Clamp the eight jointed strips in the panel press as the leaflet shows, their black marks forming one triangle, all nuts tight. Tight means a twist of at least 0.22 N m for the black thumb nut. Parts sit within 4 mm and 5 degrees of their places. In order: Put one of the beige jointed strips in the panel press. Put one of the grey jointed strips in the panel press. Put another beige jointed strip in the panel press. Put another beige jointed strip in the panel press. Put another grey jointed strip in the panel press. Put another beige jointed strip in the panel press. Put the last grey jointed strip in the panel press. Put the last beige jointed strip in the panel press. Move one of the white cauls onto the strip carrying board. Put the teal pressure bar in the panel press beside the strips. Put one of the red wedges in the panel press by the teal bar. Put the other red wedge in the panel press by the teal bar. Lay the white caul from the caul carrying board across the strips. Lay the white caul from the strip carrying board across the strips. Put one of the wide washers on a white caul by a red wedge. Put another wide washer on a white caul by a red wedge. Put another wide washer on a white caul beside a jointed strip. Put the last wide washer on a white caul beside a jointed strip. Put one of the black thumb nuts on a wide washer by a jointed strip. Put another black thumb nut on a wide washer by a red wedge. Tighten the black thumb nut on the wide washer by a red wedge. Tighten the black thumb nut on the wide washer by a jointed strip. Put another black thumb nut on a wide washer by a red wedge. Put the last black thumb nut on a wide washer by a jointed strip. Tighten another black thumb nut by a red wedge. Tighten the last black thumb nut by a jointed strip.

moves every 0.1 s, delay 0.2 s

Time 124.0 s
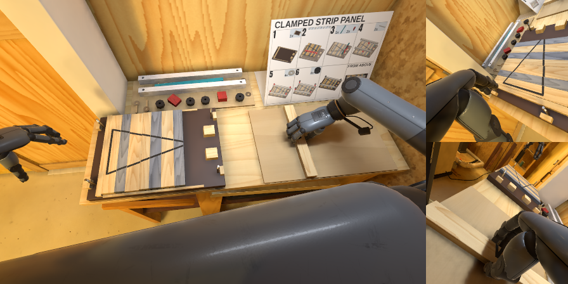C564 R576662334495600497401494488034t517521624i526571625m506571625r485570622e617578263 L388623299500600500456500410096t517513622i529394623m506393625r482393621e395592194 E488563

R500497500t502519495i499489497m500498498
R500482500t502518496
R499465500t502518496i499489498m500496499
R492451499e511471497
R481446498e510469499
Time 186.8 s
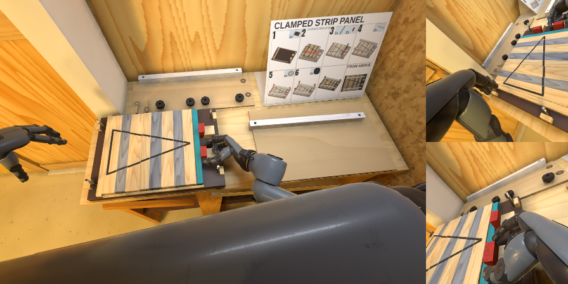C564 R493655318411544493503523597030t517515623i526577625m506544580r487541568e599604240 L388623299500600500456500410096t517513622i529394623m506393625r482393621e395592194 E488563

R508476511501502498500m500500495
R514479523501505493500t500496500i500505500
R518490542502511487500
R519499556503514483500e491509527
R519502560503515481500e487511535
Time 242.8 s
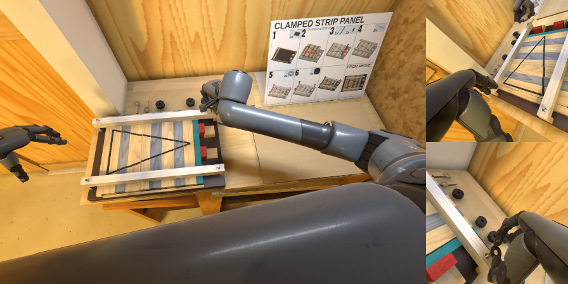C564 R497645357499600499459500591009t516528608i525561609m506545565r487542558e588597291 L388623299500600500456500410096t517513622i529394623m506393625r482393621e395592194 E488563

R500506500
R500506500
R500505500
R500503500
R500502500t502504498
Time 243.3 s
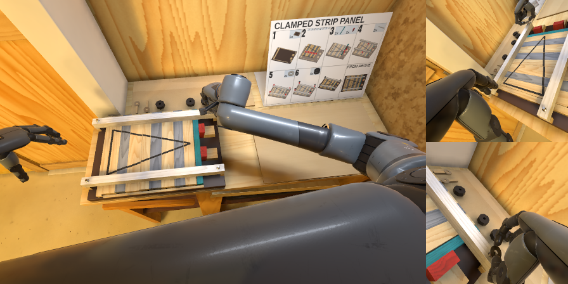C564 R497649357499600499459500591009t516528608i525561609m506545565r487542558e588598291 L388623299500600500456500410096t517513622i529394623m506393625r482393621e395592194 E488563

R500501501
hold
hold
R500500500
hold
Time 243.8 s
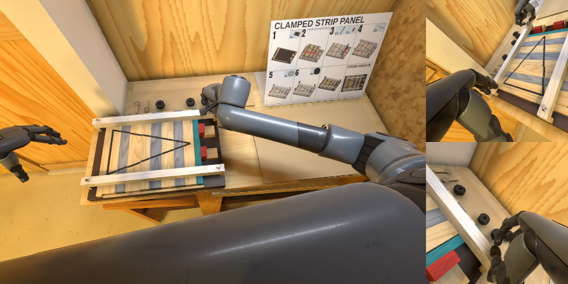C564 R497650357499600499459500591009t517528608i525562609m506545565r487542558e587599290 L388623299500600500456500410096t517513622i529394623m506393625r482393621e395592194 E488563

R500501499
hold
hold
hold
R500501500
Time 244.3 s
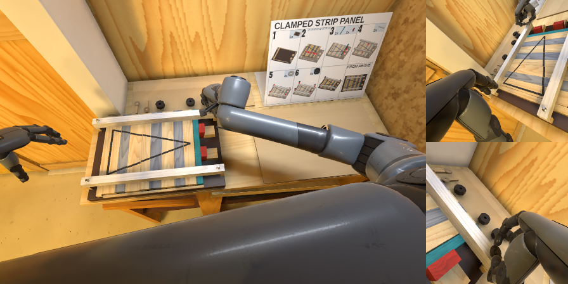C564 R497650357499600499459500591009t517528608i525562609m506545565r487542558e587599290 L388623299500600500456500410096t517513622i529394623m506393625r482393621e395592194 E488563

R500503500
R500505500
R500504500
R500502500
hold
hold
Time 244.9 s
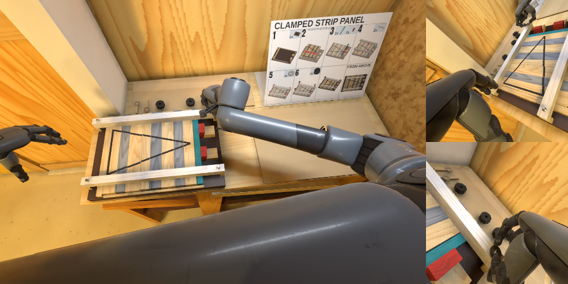C564 R497651357499600499459500591009t517528608i525562609m506545565r487542558e587599290 L388623299500600500456500410096t517513622i529394623m506393625r482393621e395592194 E488563

Rt502503499
Rt501501499i500499499
Rt500499500i500501500
hold
R500500500t499498500i500502500
Rt500497500i501505500m500499503r500499502
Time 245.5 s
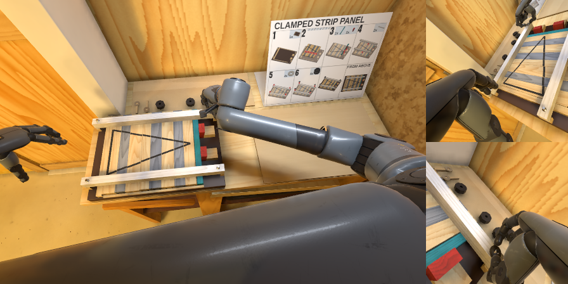C564 R497652357499600499459500591009t518528608i525562609m506545565r487542558e587599290 L388623299500600500456500410096t517513622i529394623m506393625r482393621e395592194 E488563

Rt500499500i500504500m500499505r500499505
Rm500499507r500499505
R501499500t500499500i500502500m500500506r500499505
R502489504500501500500t500496500i500505500r500499504
R503480511500502500500m500500502
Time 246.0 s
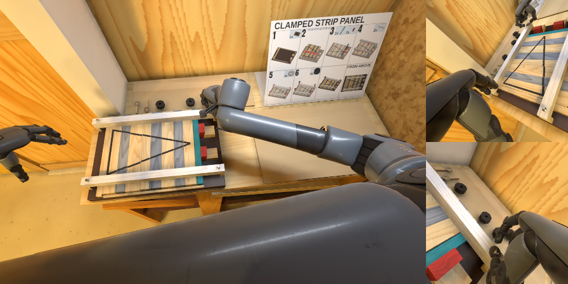C564 R497652357499600499459500591013t517526608i526567609m506544570r487541562e587599290 L388623299500600500456500410096t517513622i529394623m506393625r482393621e395592194 E488563

R507494530500506500500m500500501
R512516548499511500500m500500501
R515528557499513500500e476500517
R515530558500513500500e473499518
R512527547501510500500
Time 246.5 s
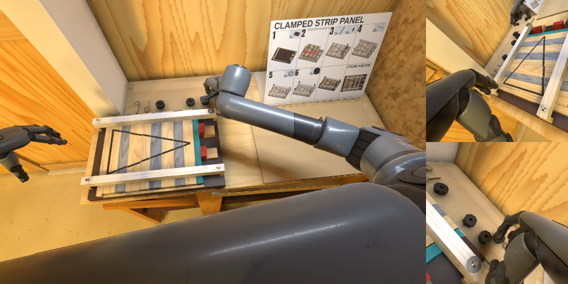C564 R500650369499600499467501595019t517522608i526571609m506544574r487540566e583598295 L388623299500600500456500410096t517513622i529394623m506393625r482393621e395592194 E488563

R509523532501507500500
R505514516502504500500
hold
hold
R500500500
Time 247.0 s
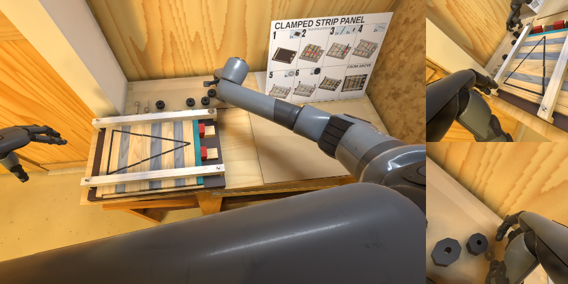C564 R506663390499600498483502599020t517522608i526571609m506544575r487540566e571598301 L388623299500600500456500410096t517513622i529394623m506393625r482393621e395592194 E488563

hold
R500503500
R500505500
R501506500
R501505500
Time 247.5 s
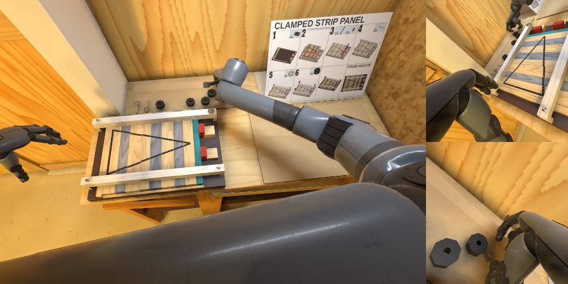C564 R506664390499600499483500599020t517522608i526571609m506544575r487540566e571599301 L388623299500600500456500410096t517513622i529394623m506393625r482393621e395592194 E488563

R500505499
R500506500
R500506500
R500504500
R500503499
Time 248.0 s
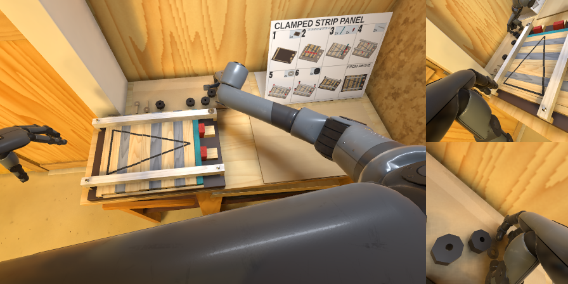C564 R506667391499600499483500599020t517522608i526571609m506544575r487540566e570599301 L388623299500600500456500410096t517513622i529394623m506393625r482393621e395592194 E488563

R500503499
R500500500
hold
hold
hold
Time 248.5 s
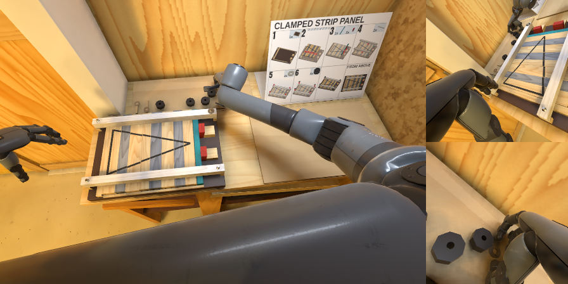C564 R506668391499600500483500599019t517522608i526571609m506544575r487540566e569600301 L388623299500600500456500410096t517513622i529394623m506393625r482393621e395592194 E488563

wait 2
R500500499500501500500
R500501499
hold
Rt500503500i500497500
Rt500505500i499495500
hold
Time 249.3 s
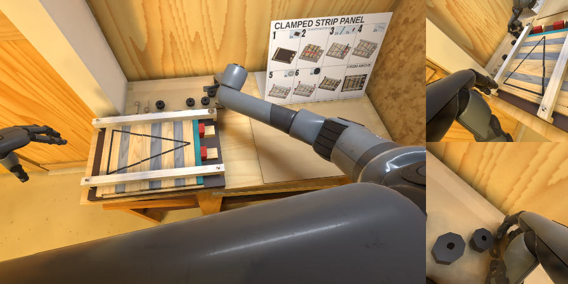C564 R506668390499600500484500599019t517522608i526571609m506544575r487540566e569600300 L388623299500600500456500410096t517513622i529394623m506393625r482393621e395592194 E488563

Ri499495500
Ri499495500
Rt500501500i500495500
Rt500502500i500495500
Rt500503500i500495500
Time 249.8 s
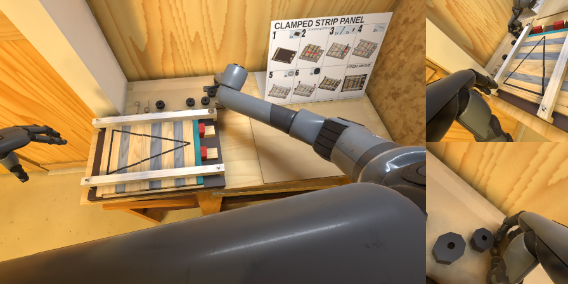C564 R506668390499600500484500599012t517526608i526565609m506544575r487540566e569600300 L388623299500600500456500410096t517513622i529394623m506393625r482393621e395592194 E488563

Rt500504500i500495500
Rt500500499i500499500
Rt501503499i500497498m500500498r500500498
Rt501503498m500500497r500500497
R500500500t501505499i500496498
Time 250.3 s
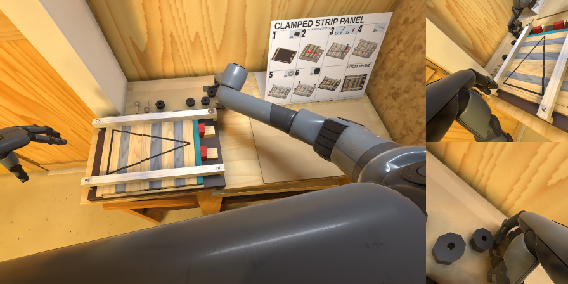C564 R506668390499600500484500599008t517528608i525560610m506544575r487540566e569600300 L388623299500600500456500410096t517513622i529394623m506393625r482393621e395592194 E488563

R500497500m500500497r500500497
R500493501m500500497r500500497
R500486500m500500497
R500481496m500500497r500500497
R502483477
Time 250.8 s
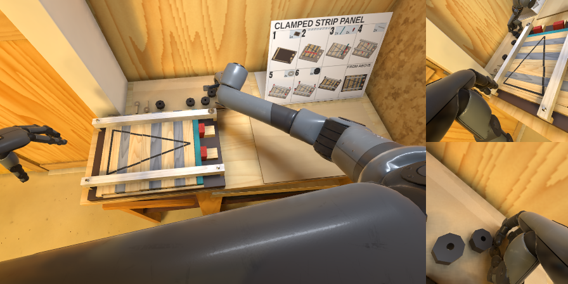C564 R506667390499600499484500599008t517528608i525560609m506544570r487540562e570600300 L388623299500600500456500410096t517513622i529394623m506393625r482393621e395592194 E488563

R504487456499501500500m500500497r500501498
R504489442e532508471
R504490437500501500500e531506468
R504492435500501500500m500501499r500501499e528506465
R503492435499501500500e524505465
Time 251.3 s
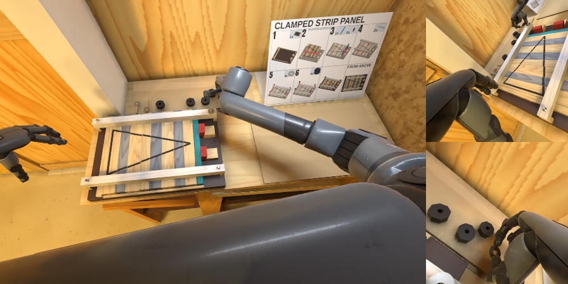C564 R507658374499600499485500599008t517528608i525560609m506544566r487541559e581601292 L388623299500600500456500410096t517513622i529394623m506393625r482393621e395592194 E488563

R503492434499501500500e521503465
R503492434499502500500e519502465
R500490435e514502467
R496488435499502500500e509503469
R491484437500503499500e501506473
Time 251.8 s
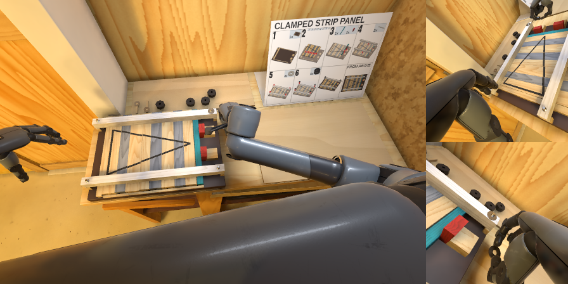C564 R510653339498600500488500599008t517528608i525560609m506545565r487542558e594604272 L388623299500600500456500410096t517513622i529394623m506393625r482393621e395592194 E488563

R487482442500503499500e494510477
R486486453499502500500e491510482
R489492466499502500500
R494496482
hold
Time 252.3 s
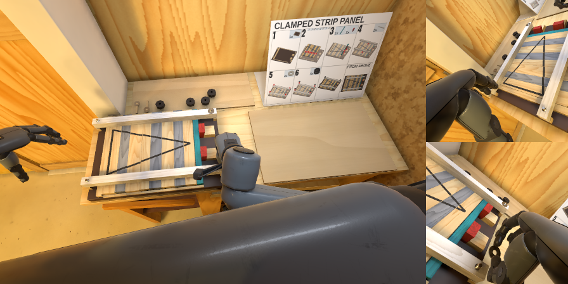C564 R506645310498600500492500600008t517528608i525560609m506545565r487542558e595607259 L388623299500600500456500410096t517513622i529394623m506393625r482393621e395592194 E488563

hold
hold
hold
R500502500
R500505500
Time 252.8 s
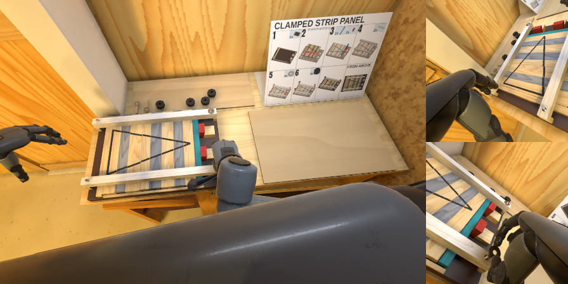C564 R504644303498600500494500600008t517528608i525560609m506545565r487542558e593608256 L388623299500600500456500410096t517513622i529394623m506393625r482393621e395592194 E488563

R500506501
R500506501
R500506501
R500506501
R500505500
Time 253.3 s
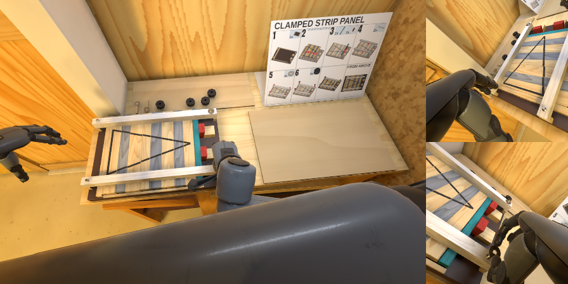C564 R504646303498600499494500600008t517528608i525560609m506545565r487542558e593608256 L388623299500600500456500410096t517513622i529394623m506393625r482393621e395592194 E488563

R501503500
hold
hold
R499500500
R499501500
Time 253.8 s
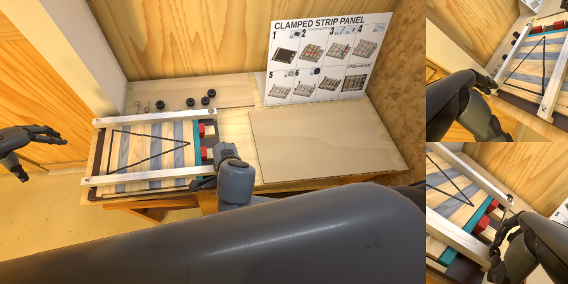C564 R504649304498600499493500600008t517528608i525560609m506545565r487542558e594608256 L388623299500600500456500410096t517513622i529394623m506393625r482393621e395592194 E488563

hold
hold
R500500499
hold
hold
R501501500
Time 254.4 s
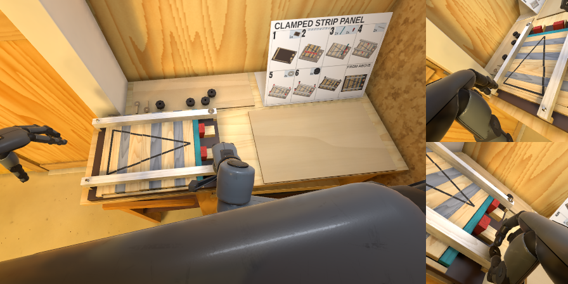C564 R504649304498600499493500600008t517528608i525560609m506545565r487542558e594608256 L388623299500600500456500410096t517513622i529394623m506393625r482393621e395592194 E488563

R500502501
R500504501
R500500500
hold
hold
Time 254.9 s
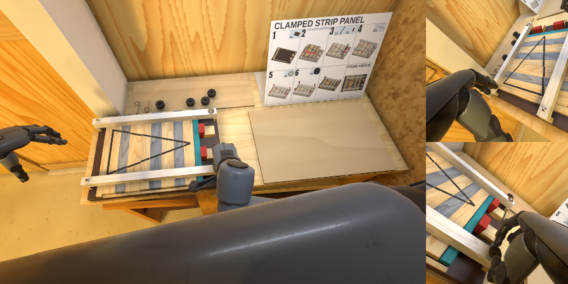C564 R503649304498600499493500600008t517528608i525560609m506545565r487542558e593608256 L388623299500600500456500410096t517513622i529394623m506393625r482393621e395592194 E488563

hold
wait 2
R501500501
R502500502500499500500
hold
hold
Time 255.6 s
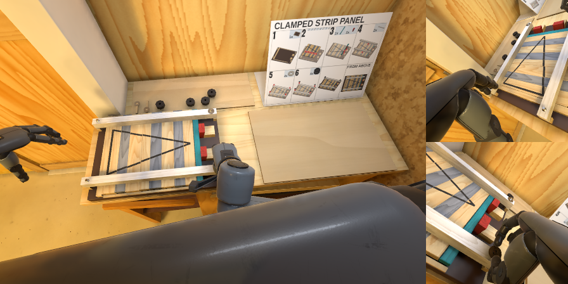C564 R504649303498600499493500600008t517528608i525560609m506545565r487542558e594608256 L388623299500600500456500410096t517513622i529394623m506393625r482393621e395592194 E488563

R500500501
hold
R499500501
hold
R499500500
hold
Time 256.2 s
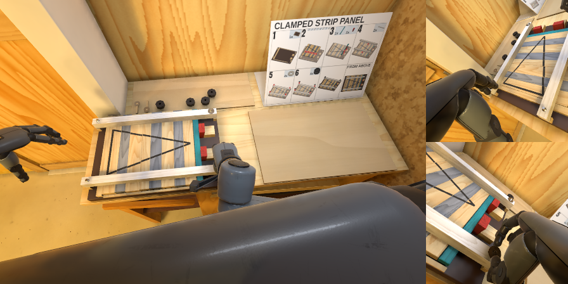C564 R504649304498600499493500600008t517528609i525560609m506545565r487542558e594608256 L388623299500600500456500410096t517513622i529394623m506393625r482393621e395592194 E488563

R500501499
hold
R501501500
hold
hold
hold
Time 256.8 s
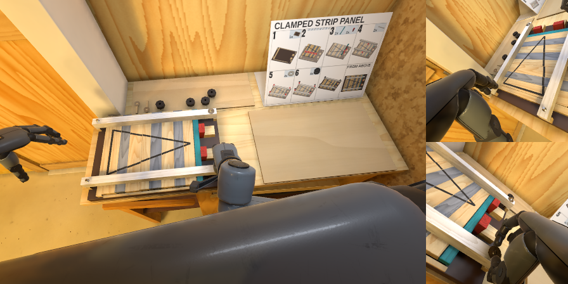C564 R504649304498600499493500600008t517528609i525560609m506545565r487542558e594608256 L388623299500600500456500410096t517513622i529394623m506393625r482393621e395592194 E488563

R500500501
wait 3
R500500500
R500500499
hold
R500501499
R500503500
R500504500
hold
Rt501505497i500497499
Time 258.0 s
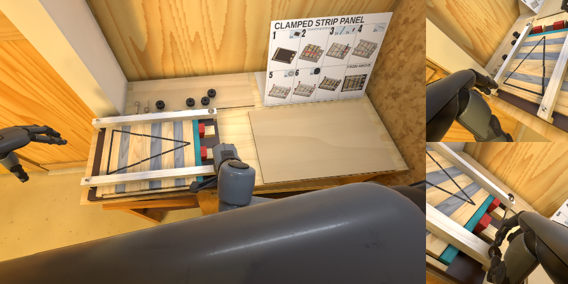C564 R504650303498600499493500600008t517528609i525560609m506545565r487542558e594608255 L388623299500600500456500410096t517513622i529394623m506393625r482393621e395592194 E488563

hold
hold
Rt500502499i500498499
Rt500499501i500499500
Ri500500499
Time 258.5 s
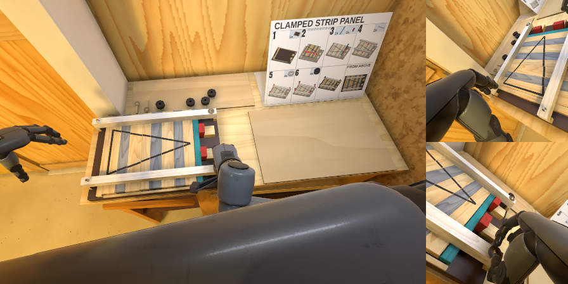C564 R504651303498600499493500600008t517529608i525561610m506545565r487542558e594608255 L388623299500600500456500410096t517513622i529394623m506393625r482393621e395592194 E488563

Rt500497500i500502499
Rt500497500i500503500
Rt500497499i501506500m500499504r500499504
Rt500499500m500500506r500499505
Rt500501500m500500506r500499506
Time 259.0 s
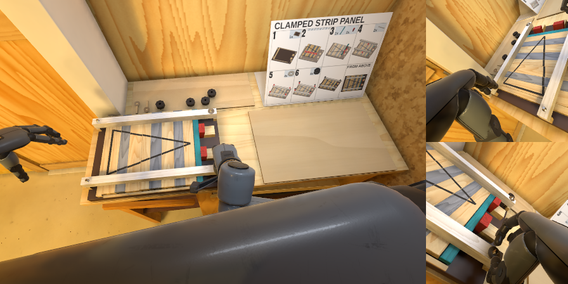C564 R504651303498600499493500600011t517526608i525562609m506545565r487542558e594608255 L388623299500600500456500410096t517513622i529394623m506393625r482393621e395592194 E488563

R500496500t500497500i500505500m500500505r500499505
R500489500m500499504
R500484500i500504500r500500502
R500483500
R500487500
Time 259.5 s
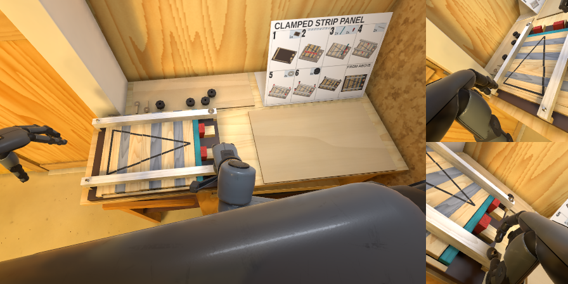C564 R504648303498600499493500600017t517523608i526569609m506544573r487540565e594608255 L388623299500600500456500410096t517513622i529394623m506393625r482393621e395592194 E488563

R500494500
hold
hold
Lm500501500
Lm500515500r501508501
Lm500547486r503537497
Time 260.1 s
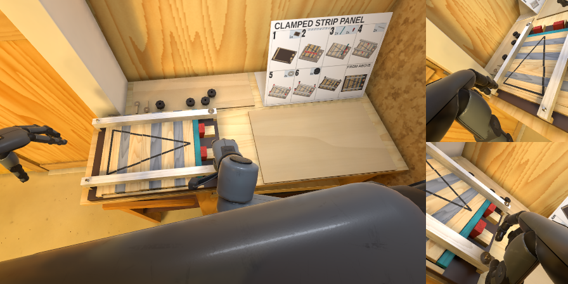C564 R504643303498600499493500600019t517522608i526571609m506543574r487540566e593608256 L388623299500600500456500410096t517513622i529394623m506393625r482393621e395592194 E488563

Li500501500m500555466r505562472
Lm500543454r504555453
Lm500519464r502529451
hold
Lr500500490
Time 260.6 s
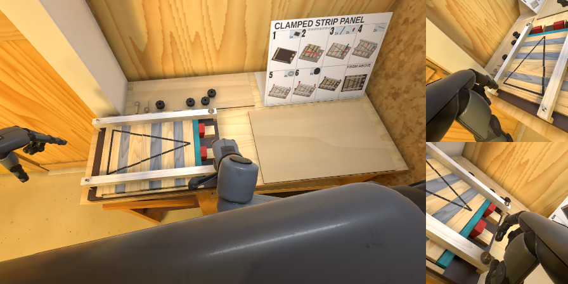C564 R504643303498600499493500600019t517522608i526571609m506543574r487540566e593608256 L388623299500600500456500410072t517513622i529395624m506453586r487458586e395592194 E488563

Lr500500497
L507503505500499502500t500495502i499510502
L518508513499497504500t500489502i498516502
L530514521497495507500i499515501
L540519529497494510500t500489501i499511500
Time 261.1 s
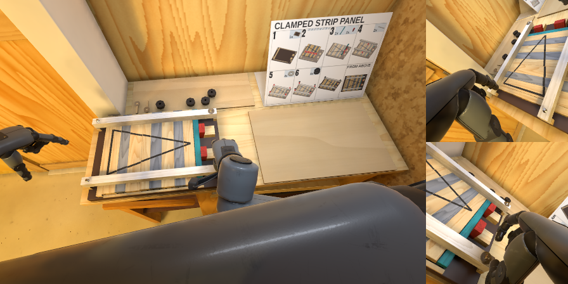C564 R504643304498600499493500600019t517522608i526571609m506543574r487540566e593608256 L389623300499600500457500410069t517512622i529397624m506456575r487460568e395592194 E488563

L544521536497493511500t500489500i499510500e497516538
L542522540497493512500t500490500i499511500e502522550
L537522545497493511500t500491500i499511500
L530521551497493510500t500490500i499511500
L522519555497494510500t500491500i499513500
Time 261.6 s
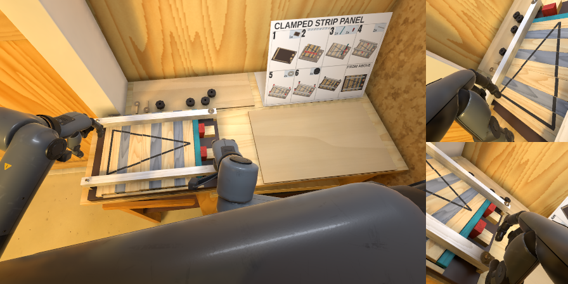C564 R504643303498600500493500600019t517522608i526571609m506543574r487540566e593608256 L410635318480598492470486406039t517493624i526421625m506456575r487460567e393598211 E488563

L514517558497495509500t500492500i499513500
L510516560497495508500t500492499i500507499
L508516560496495507500t500490499i500505499
L506516560497495507500t500489500
L506516559497495507500t500490500
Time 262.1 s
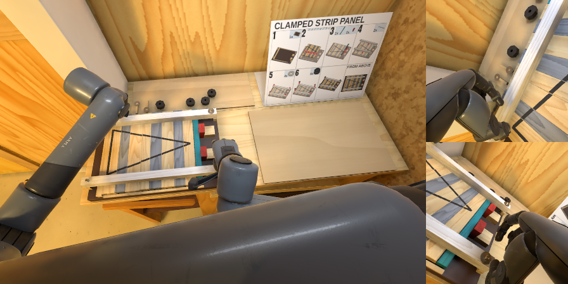C564 R504643303498600500493500600019t517522608i526571609m506543574r487540566e593608256 L419645349465592481484475405018t517481624i525437625m506456575r487460567e401604248 E488563

L505518548498496506500t500494499i499509498m500500499r500499499
L504522531499498504500t500499500i500500501
L502520515t500497499i500502499
L500510504t501484496i499512495m500500498r500500498
L499503499501500500500t500498500i500498500m500500501r500500501
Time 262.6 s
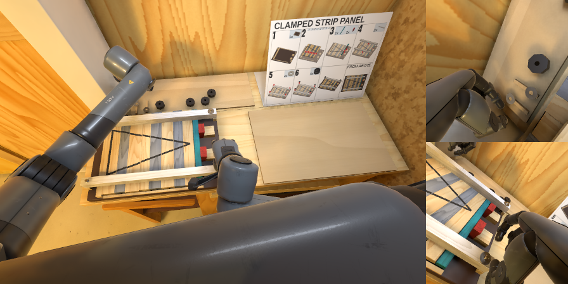C564 R504643303498600499493500600019t517522608i526571609m506543574r487540566e593608255 L421655372457586473493467406005t517470623i525442624m506456575r487459566e416597275 E488563

Lm500500501
L500500500i501491503r500500501
L501501501
L501504500
L501505500501500501500
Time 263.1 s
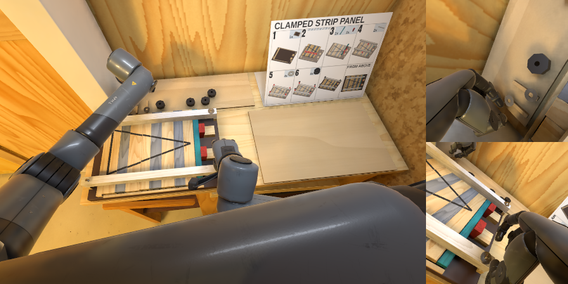C564 R504643303498600499493500600019t517522608i526571609m506543574r487540566e593608256 L421656373457587474493468405003t517467623i525439625m506456575r487459567e418597277 E488563

L501506500
L501506500
L500505500
L500504500
L500503500
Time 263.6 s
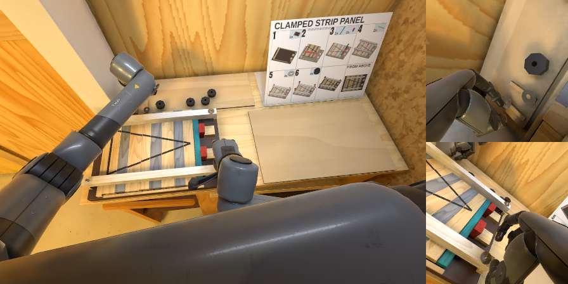C564 R504643303498600499493500600019t517522608i526571609m506543574r487540566e593608256 L422659373456586475494469405004t517468623i525439625m506456575r487459567e419598277 E488563

L500503499
L500502500
L500502500
L500502500
L500503500
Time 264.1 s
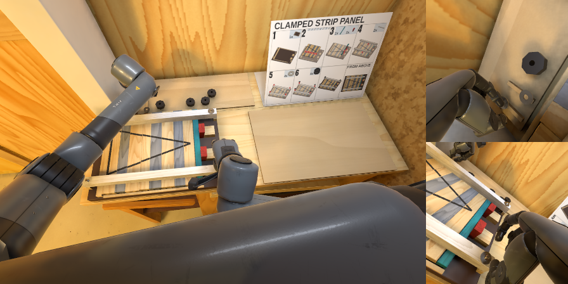C564 R504643303498600499493500600019t517522608i526571609m506543574r487540566e593608256 L422661373456586475494469405004t517468623i525439625m506456575r487459567e420598277 E488563

L500500500
hold
Li500498501
hold
hold
hold
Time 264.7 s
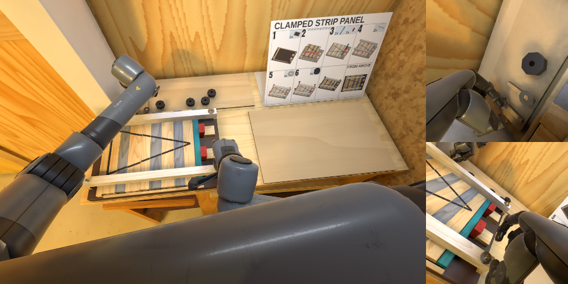C564 R504643303498600499493500600019t517522608i526571609m506543574r487540566e593608256 L422661373456586475494469405004t517468623i525440625m506456575r487459567e420598277 E488563

L499501500499500500500
hold
L499501503
L499501506i500498500
L499501508
L499501509
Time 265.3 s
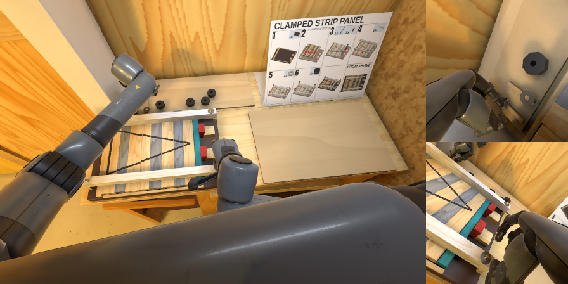C564 R504643304498600499493500600019t517522608i526571609m506543574r487540566e593608256 L421661374456586474494468405003t517468623i525440625m506456575r487459567e420597278 E488563

L499502508i500497501
L499504507i500496501
L499504506
L499504506i501493502
L499504506
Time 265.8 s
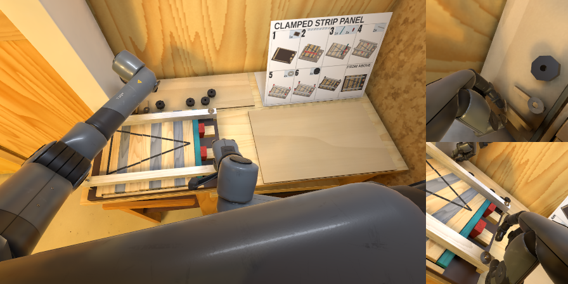C564 R504643304498600500493500600019t517522608i526571609m506543574r487540566e593608256 L421662378456586474494468405002t517468623i524443623m506456575r487459567e423595282 E488563

L499503505
L501503505i501493502
L503502504i501492502
L510502503i501492502
L515502503i501492502
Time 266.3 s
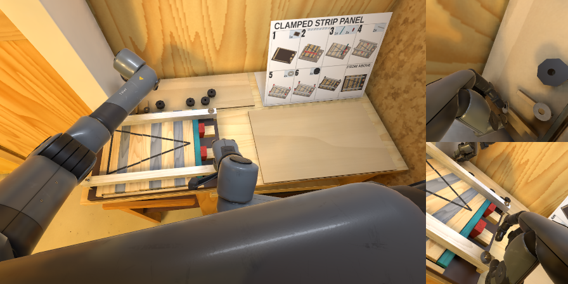C564 R504643304498600500493500600019t517522608i526571609m506543574r487540566e593608256 L421662381456586474494468405003t517468623i525442624m506456575r487459567e427592285 E488563

L519502503i501492502
L519502502i501495501
L519502502i500496501
L519502502
L518502503
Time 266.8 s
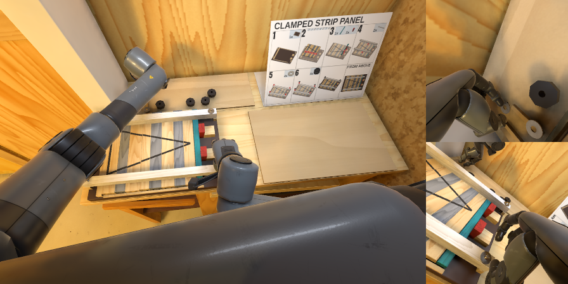C564 R504643304498600499493500600019t517522608i526571609m506543574r487540566e593608256 L429662383456586474494469405005t517468623i525438625m506456575r487459567e431591287 E488563

L518502503
L515502502
L512502501i500496501
L507502500
hold
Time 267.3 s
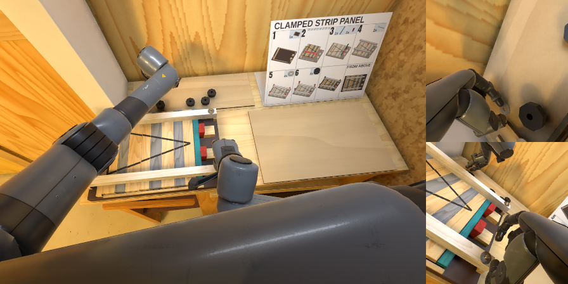C564 R504643304498600499493500600019t517522608i526571609m506543574r487540566e593608256 L437662384456586474494468405004t517468623i525438625m506456575r487459567e438590290 E488563

hold
Li500497501
L500500499
L498493495498500500500
L495486488495500500500
L489483475491500501500i500501500
